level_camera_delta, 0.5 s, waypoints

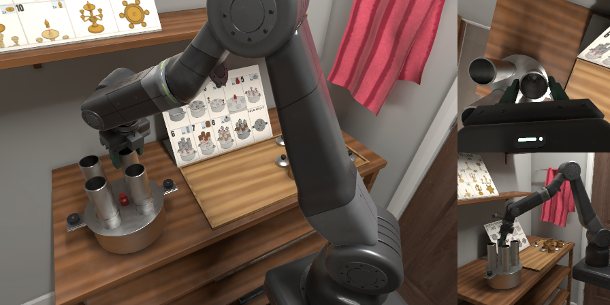R -273 482 579, -22 96 19, 65 -1 76, 60. Base. Camera 703, 0 63 78, 100 1 0

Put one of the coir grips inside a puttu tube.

R505462502500501500500 B500500500
